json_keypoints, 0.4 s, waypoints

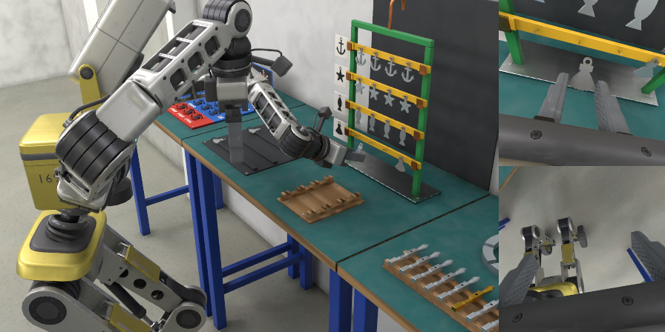R 334 -270 1120, 0 0 -100, 0 -100 0, 110. L 628 133 870, 78 45 -44, 50 -86 1, 32. Base. Camera 346 -1161 1530, 1 89 -46, 100 -4 -5
{"right": {"points": [333.8, -270.6, 1239.9, 333.9, -205.5, 1119.9, 333.8, -335.5, 1119.8]}, "left": {"points": [534.6, 79.1, 922.7, 641.0, 110.4, 870.1, 614.9, 155.3, 869.7]}, "base": [0.0, 0.0, 0.000]}

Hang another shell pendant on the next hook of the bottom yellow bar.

{"right": {"points": [333.8, -270.6, 1239.8, 333.8, -205.4, 1119.9, 333.8, -335.4, 1119.8]}, "left": {"points": [565.1, 51.5, 909.2, 675.1, 85.8, 868.4, 652.4, 126.7, 868.3]}, "base": [0.0, 0.1, 0.000]}
